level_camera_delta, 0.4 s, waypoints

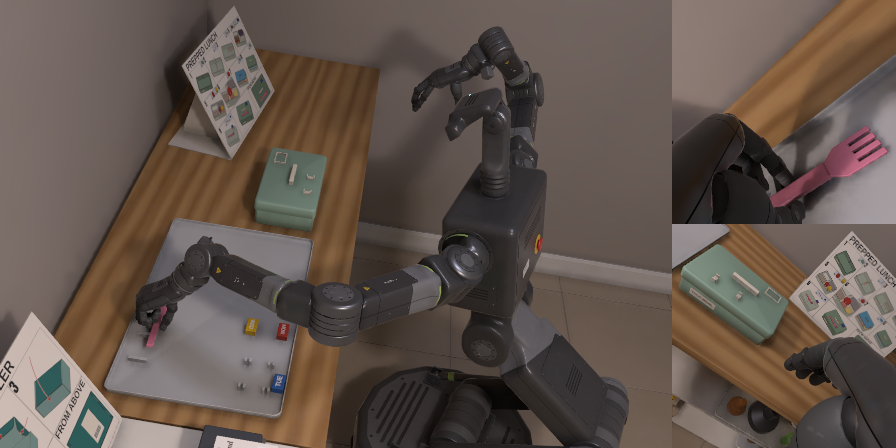R 396 1039 1811, 0 100 1, -99 0 11, 96, tips 15 -12 123, 21 106 124, 4 106 125, -13 107 122, -28 104 102. L -230 1298 1218, -1 99 -12, 100 0 -4, 6, tips 15 -32 124, 16 -62 125, 6 -44 74, -10 -40 66, -22 -39 59. Base. Camera 1321, 8 62 78, 99 -12 0

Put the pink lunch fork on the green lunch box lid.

R500500500500500500500t500500500 L500500500500500500496t500497500i500504500m500501499r500500500l501500499 B500500500
